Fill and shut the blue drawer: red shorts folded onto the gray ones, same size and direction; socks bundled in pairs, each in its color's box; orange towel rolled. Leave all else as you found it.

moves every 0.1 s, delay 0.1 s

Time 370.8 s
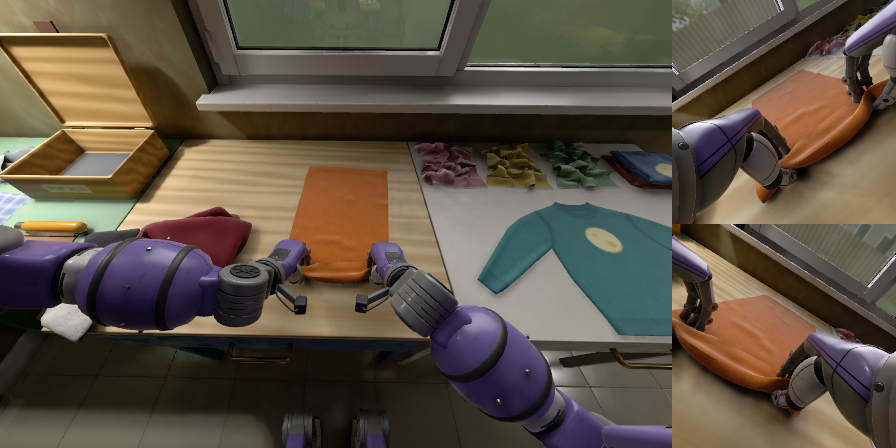C553 R521625304490598515501485599016t516531625i521560626m504563625r487560622e582599225 L479626306513598513482515403022t515473625i521435625m504436625r488437622e397557272 E500553

R500500502499500500500t500507499i500493499m500495500r500495500 L501500502499500500500t500495500i500505500m500505500r500505500
R500500501498499500500t500508499i500492499m500494500r500495500 L501500501498500501500t500495500i500504500m500505500r500506500
R500500501498499500500t500508499i500492498m500494499r500494500 L500500500498501501500t500494500i500505500m500505500r500506500
R500500500t500503499i500495499m500493499r500495500 Lt500494500i500505500m500505500r500506500
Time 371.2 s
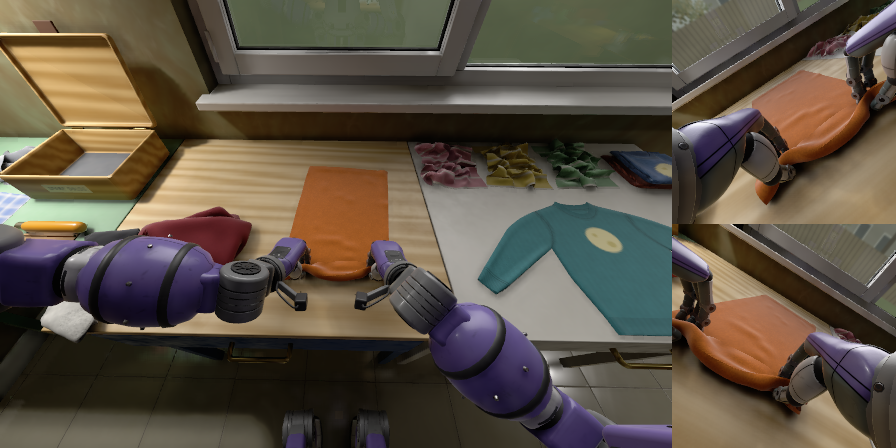C553 R521625305490598515501485599006t515535625i521554626m504557626r487554622e582599226 L480625307513598512482514403012t515468625i521440625m504442625r488443622e397556272 E500553

Ri500497499m500493499r500495500 Lt500492499i500506500m500506500r500506499
Rm500493499 Lt500494499i500507500m500506500r500506499
Rm500493499 Lt500495499i500508499m500502499
Rt500511497i499495498m500498498 Li500510497
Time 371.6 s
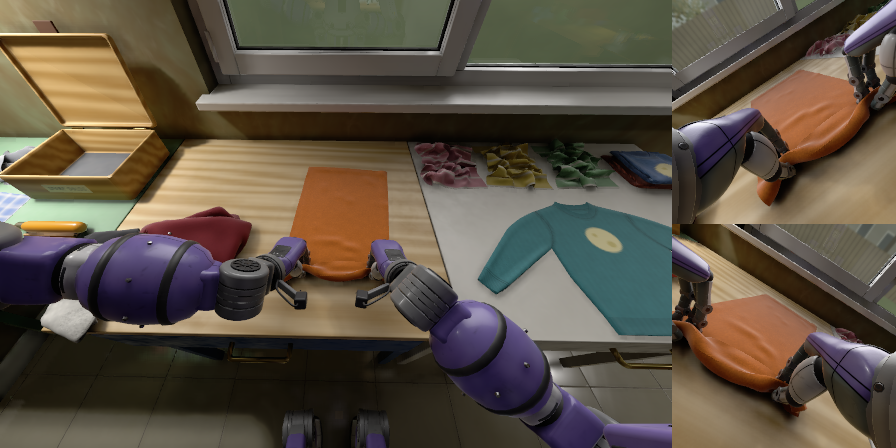C553 R521625305490599514500486599005t516532626i521551626m504552626r487548622e582599227 L480625307513599511481514403008t515467626i521443627m504445627r487450622e397556272 E500553

Rt500516496i499492498m501498498 Lt500488497i500507498m500505498
Rt501520494i499491496m501497497 Lt501483495i499508497m500506498r500501500
Lt501479494i499510496m500507497
Ri499489496
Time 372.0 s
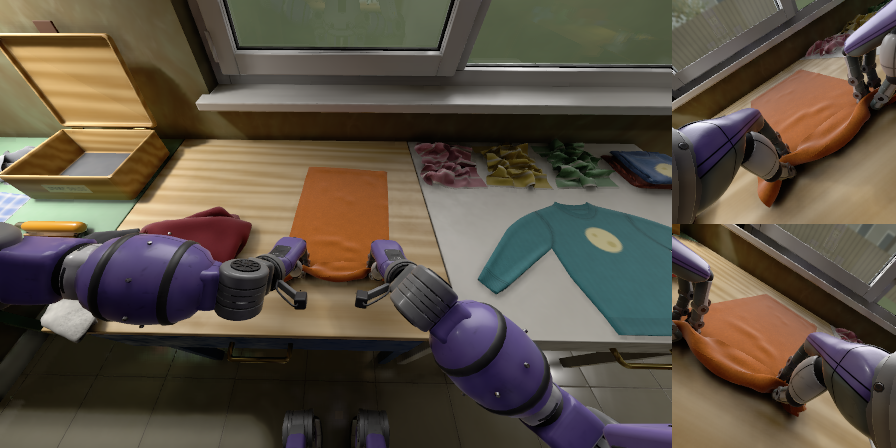C553 R521625305490599514500486599003t516534625i521552626m504552626r487547622e582599227 L480625307513599511481514403006t515468626i521446627m504446626r487452622e397556272 E500553

Rm500495498
L500501500499500500500
R501500501497500500500t500517495 L499500501497500500500
R501499502493500500500 L499499503494500501500
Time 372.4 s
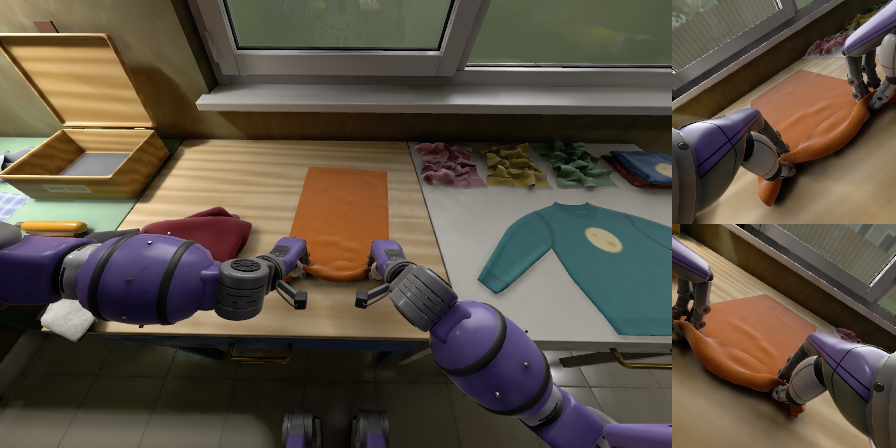C553 R521625305490599514500486599003t516534625i522552626m504552626r487547622e582599226 L480625307513599511481513403005t516466626i522446627m503446626r487453622e397556273 E500553

R502498503490499500500 L499499504490501502500e503486510
R502497504489499500500 L499498505488501502500
R502496505488499500500 L498497506488501503500m501506498
R502496505487499500500 L499496506488501503500
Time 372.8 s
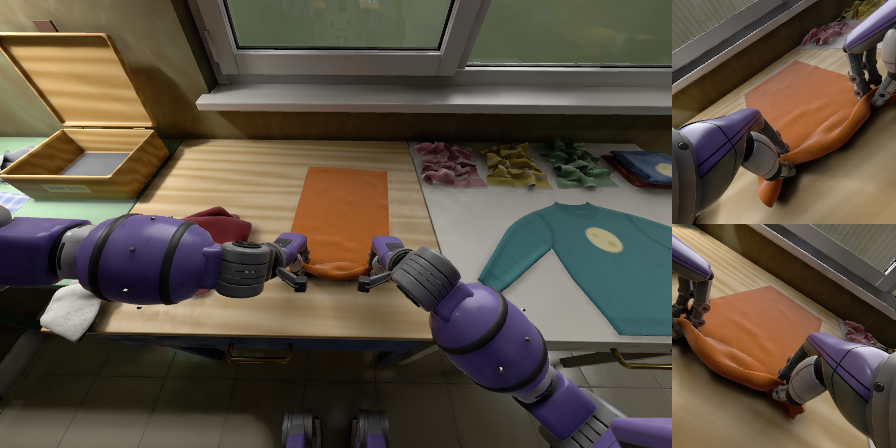C553 R522624306490599500500500600003t516534626i522552626m504552626r487547622e581599233 L479624308510599498480500402005t516466626i522446626m503447626r488453622e398551276 E500553

R502497505487498500500 L499496506488501502500
R502497505488498500500 L500496506488502502500
R501496505488499500500 L500496506488502503500
R501496505487499500500 L500496506487501503500e511486512
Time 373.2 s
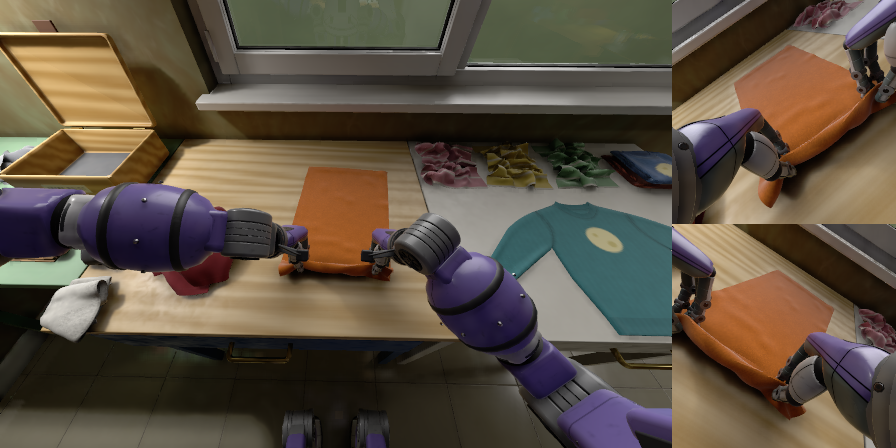C553 R522623307490598481497518598003t516533626i522551626m504552626r487547622e578598242 L479623309506598480478482404005t516467626i522447626m504448626r488453622e400545280 E500553

R502497505487499499500 L500497507487501502500e510487511
R501497506488499499500 L500497507488501502500e511490510
R501497506488498500500 L499498506488501503500
R501497506488498500500e494491521 L499498507488502503500
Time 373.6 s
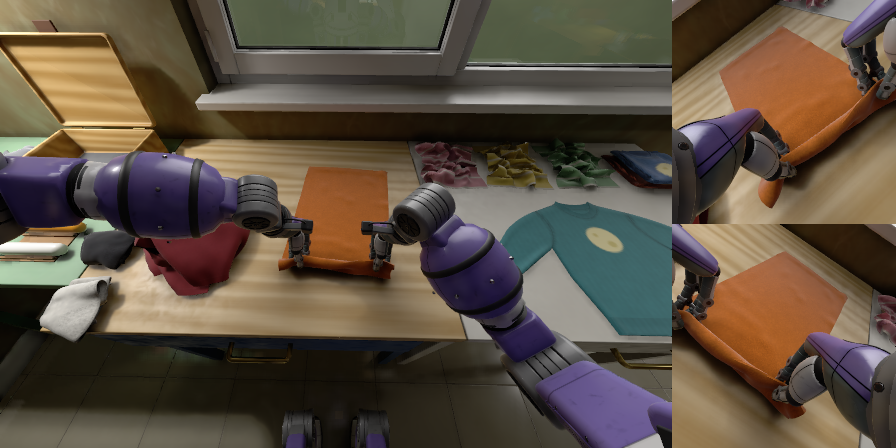C553 R523621308490592463496537593003t516533626i522551626m504552626r487547622e574596251 L479621311502592462478463410005t516467626i522447626m504448626r488453622e405540284 E500553

R501500506488499500500e499489521 L500500507488502502500
R501501507488499500500e501486522 L500500508488501502500
R502501508488499499500e501484523 L500501509488501503500
R502502508488499499500e501484522 L500502509488501503500
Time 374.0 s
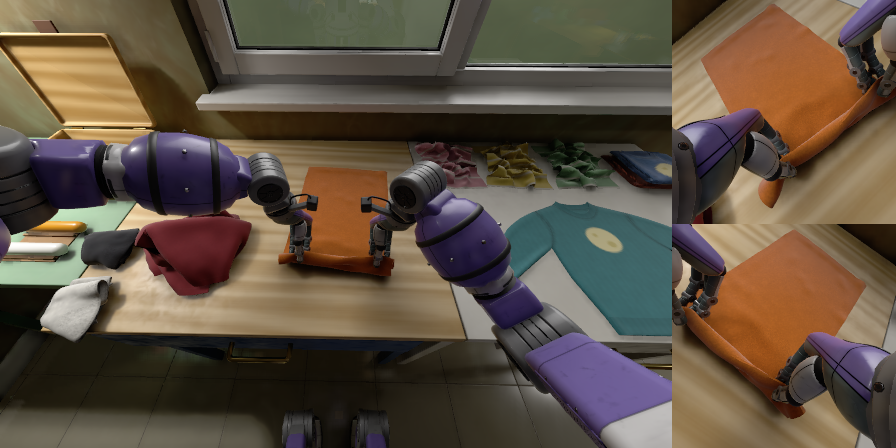C553 R523620310491584446494553584003t516533626i522551626m504552626r487547622e573592260 L479620314498584445477447419004t516467626i522447626m504448625r488453622e411539288 E500553

R502503509488499500500e500484522 L500503509488501503500
R502504509488499500500e498484521 L500504509488502503500i499509497
R501504507490499500500e497487516 L500504507490501502500
R501503506493499500500e497490512 L500503505493501501500
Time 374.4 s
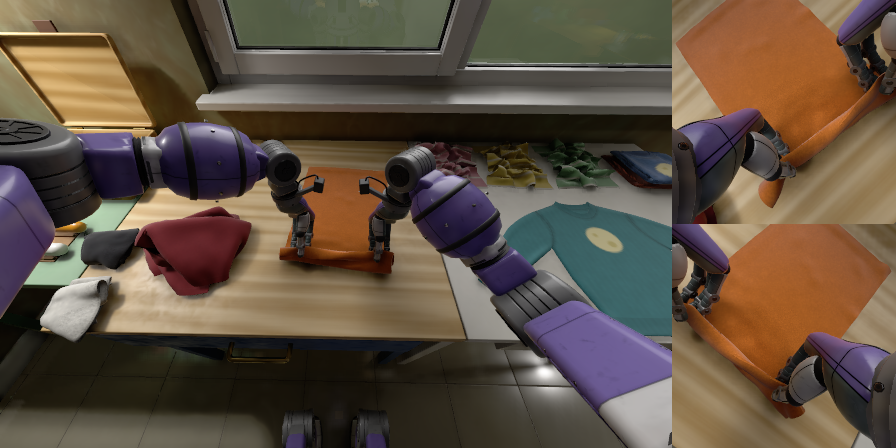C553 R523621313492573432492568573003t516533626i522550626m504552626r487547622e573585270 L479621317494572431478432430004t516467626i522448626m504449625r488453622e419541292 E500553

Re499494506 L500502503
L499501501499500501500
R501501500500500499500 L499500500
hold
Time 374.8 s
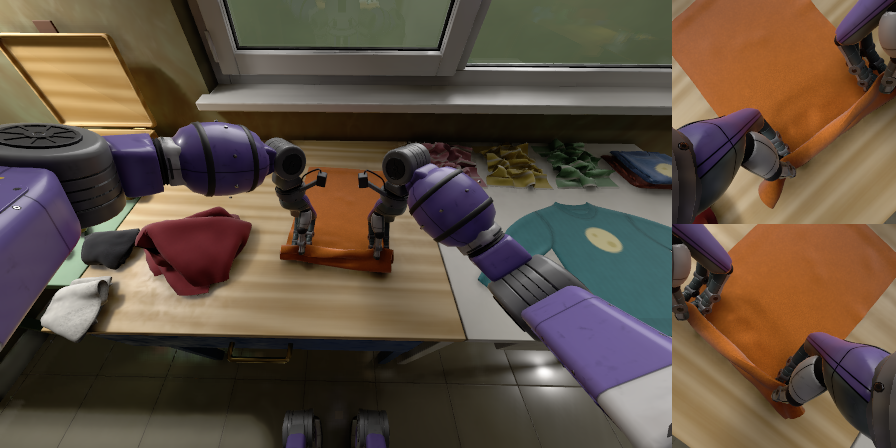C553 R523621315493568427491573568003t516532626i522550626m504552626r487547622e572582273 L479622319493568427479427435004t516468626i522448626m504449625r488453622e423543294 E500553

hold
R501501503 L500501505
R501502505e502496504 L500501509
R501502506e504494505 L501501510
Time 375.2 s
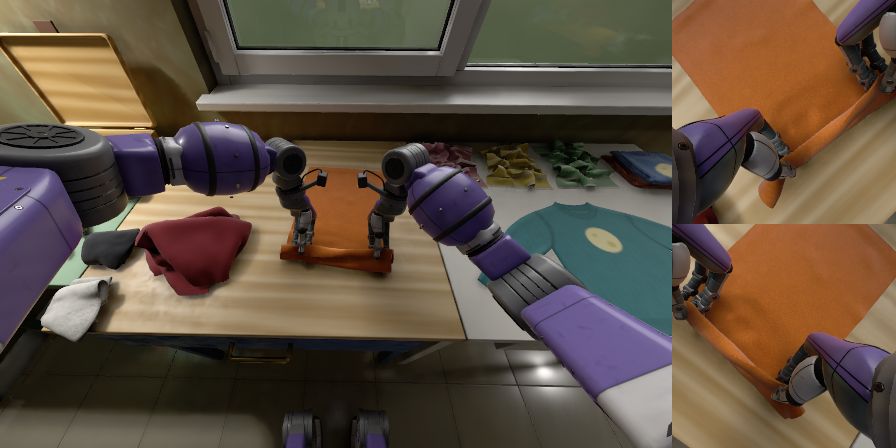C553 R524621315493568427492573568003t516532626i522550626m504552626r487547622e571582274 L479622320492567427479427435004t516468626i522448626m504449625r488453622e424543294 E500553

R501501506e503493505 L501501511
R501501507 L501501511
R501502506 L501501509
L500501506
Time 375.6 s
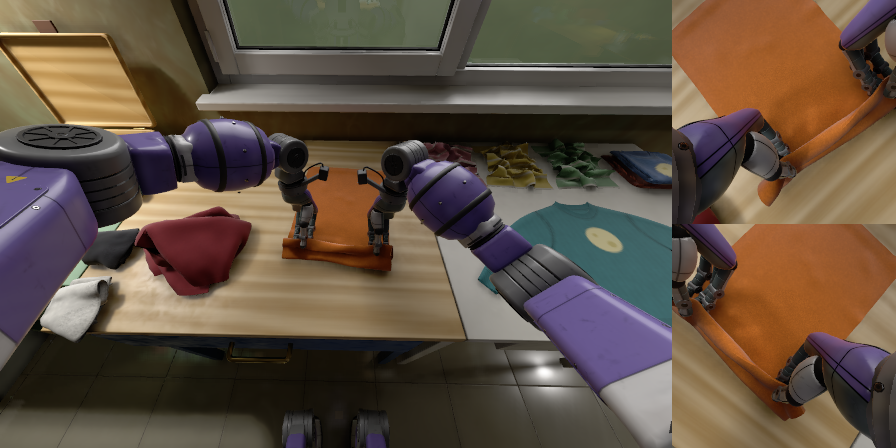C553 R524622318494568427492573568003t516532626i522550626m504552626r487547622e572579276 L480622324492567427479427435004t516468626i522448626m504449625r488453622e428544295 E500553

hold
hold
hold
R500497503507501500500t500515495i499495498m500499499r500503500 L501497503507499499500t500483495i499505498m500501499r499497501
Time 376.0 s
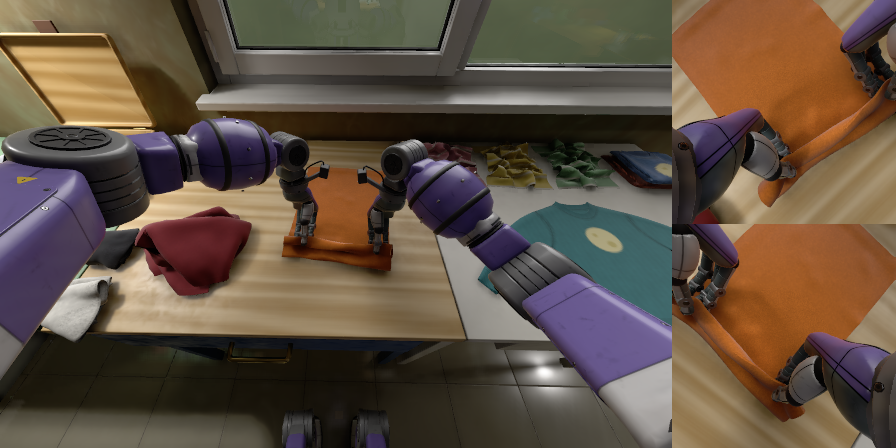C553 R524622319494568427492573568003t516532626i522550626m504552626r487547622e572579276 L480622326492568427479427435004t516468626i522448626m504449625r488453622e429545295 E500553

R499494506513501501500t499500499i500511502m500512501r499514502 L501494506513499497500t499499498i500490501m499487501r499485502
R500493507516502501500t499482499i500528501m500527501r498531501 L501492507515499497500t499517499i499477501m500473502r498469501
R500495506516502500500t499475499i499530499m500529500r500529500 L501494506515498497500t499524499i499474500m500472500r500466500
R501495506515502500500m500518499r502517498 L501495506516498497500t500522499i499483499r501479498e482489494
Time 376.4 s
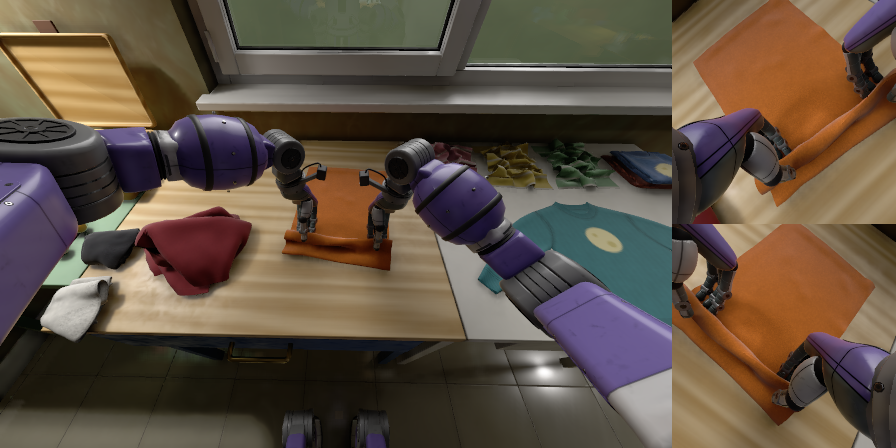C553 R524620322492580441494558581031t515524625i522569627m504571627r486570624e575580273 L481620329496580440478441423030t515476626i521432627m504429627r486430624e423542294 E500553

R501496505515502500500t500491499i499510498m500508498r502510498 L500496505515498497500t500510499i500488498m500491498r502491498e484490494
R501496505515501500500 L500496505515498497500i500494499r501498499
R501497505515501500500m500501500 L500497505515498496500m500499500
R500498505516502501500 L500498505515499496500
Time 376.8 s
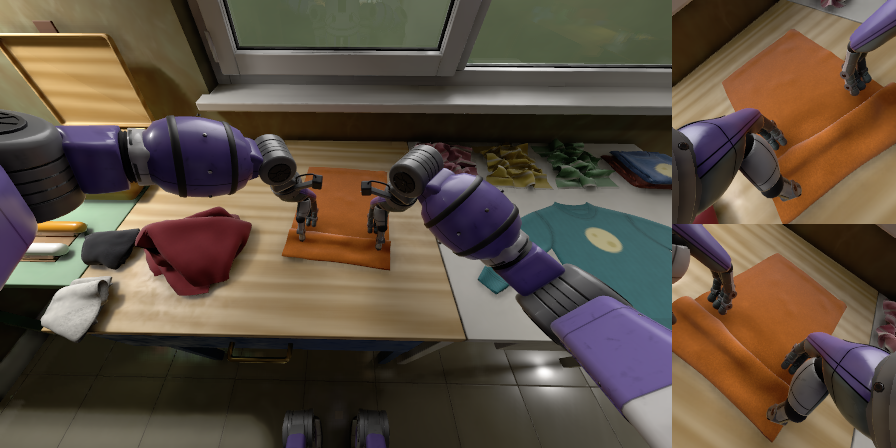C553 R524619325491592461495538592060t515509624i521584625m504584625r488584621e580581269 L481619332501592461478462410060t515491624i521416626m504415625r487415622e416538291 E500553

R501499504516502501500 L500499504515499497500
R501500505515502500500 L500500504515498497500
R501500506514501500500 L500500505514498497500
R500499507509500500500 L501499508509499498500
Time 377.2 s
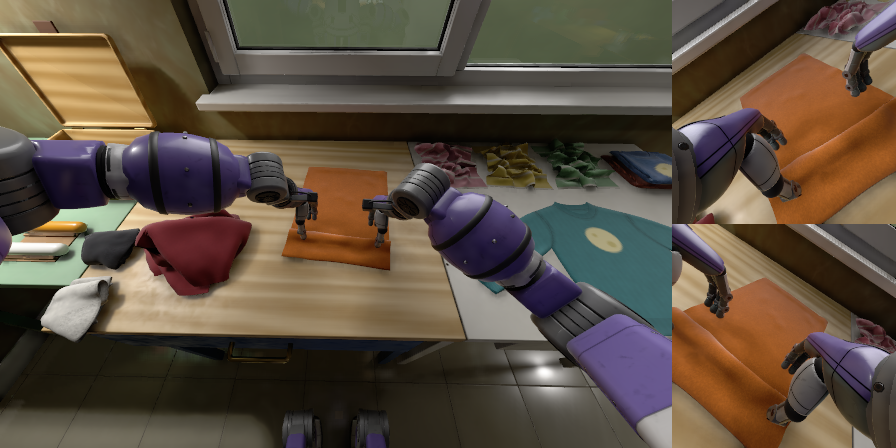C553 R524619328490598484498516599060t515509624i521584625m504584625r488585621e585584263 L481619335507598482479484404060t515491624i521416626m504416625r487415622e410539288 E500553

R501498508 L501498509e502497502
L501498506
R500500502
L500500500
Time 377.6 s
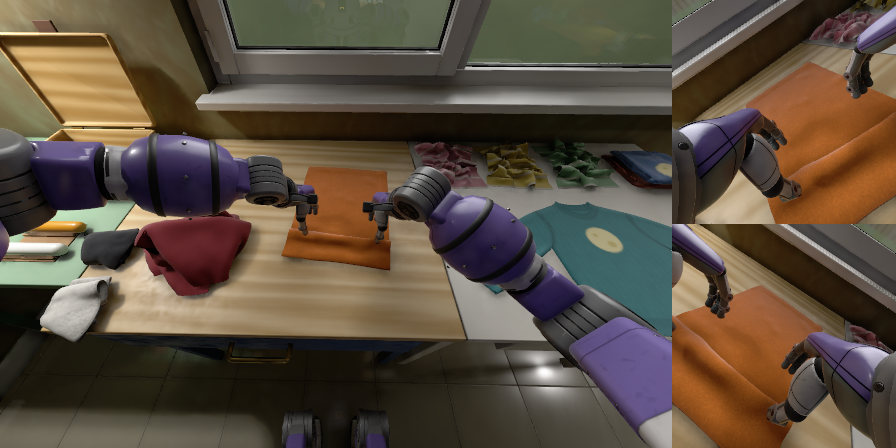C553 R525618331490599489498510599060t515509624i521584625m504584625r488585621e585584262 L482618337508599488479490403060t515491624i521416626m504416625r487415622e409539287 E500553

hold
Rt500498500i500502501m500502500r500502500 Lt500503500i500497500m500497500r500497500
R497499499501501501500t500492500i500508501m500508500r500508500 L501499498501501499500t500508500i500491500m500491500r500491500
R493498498503501502500t500490500i500509500m500510500r500510500 L502498496502502498500t500509500i500491500m500490500r500491500
R491498495505501503500 L502498493504502496500m500494500
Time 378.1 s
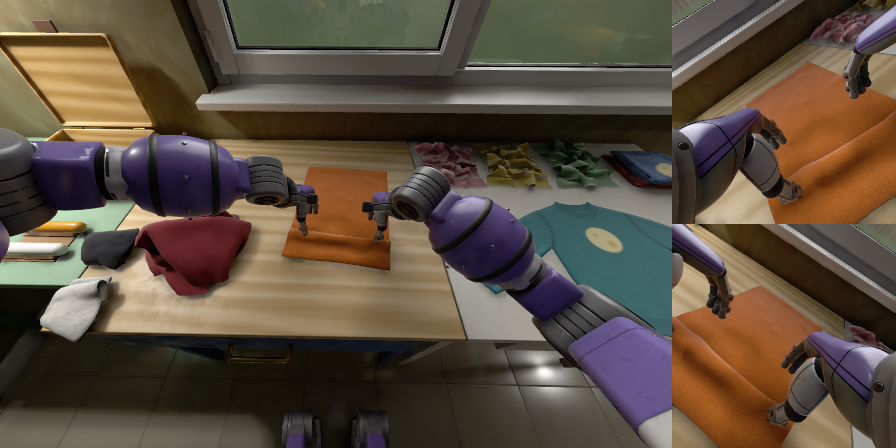C553 R524618331489599490498510600066t515507624i521588626m504587626r488588621e585584262 L482618337509599488478490403067t515494625i521412626m504412625r487411622e409539287 E500553

R490498493506501504500 L502499490505502495500
R491499491506500504500 L501499488505503495500
R493500490505500503500 L501499487505503496500
R495502487504501502500e505503489 L500502484504501497500
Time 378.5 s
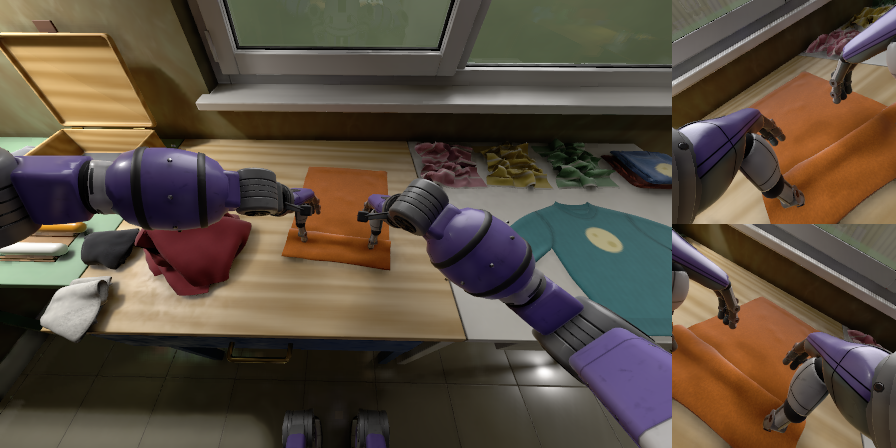C553 R520617328484599498499501600080t515499624i521594625m504594625r488595621e585587258 L483617334515599494474498403079t515500624i521406626m504406625r487406622e405542284 E500553

R497503483504501501500 L499504482503500498500
R498506481503501500500 L498506481503499499500
R498509481503501500500 L497509482503499499500
R498512485504500500500 L498512486503500499500
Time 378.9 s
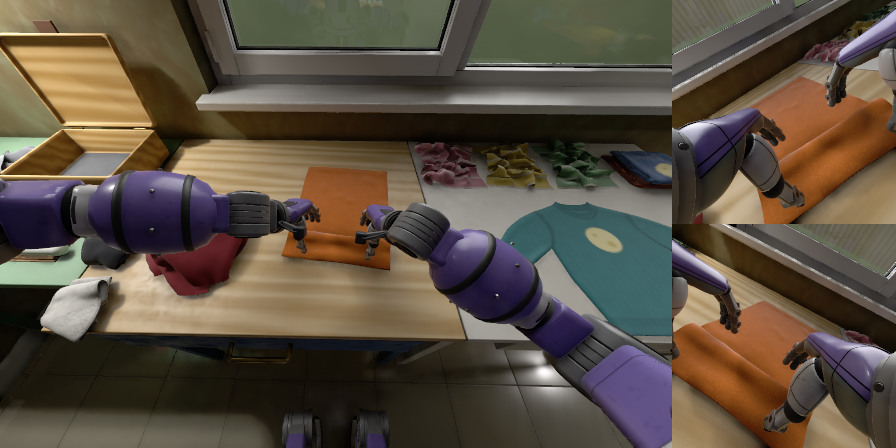C553 R518618322483598504500496600080t515499624i521594625m504594625r488595621e587589252 L482619326518598500474505404080t515501624i521406626m504406625r487406622e400546279 E500553

R499514490504500500500 L498514490503500499500
R500514494503501500500 L499514494503499499500e499510496
R500511497502501500500 L500511497503499499500
R500507499 L500506499
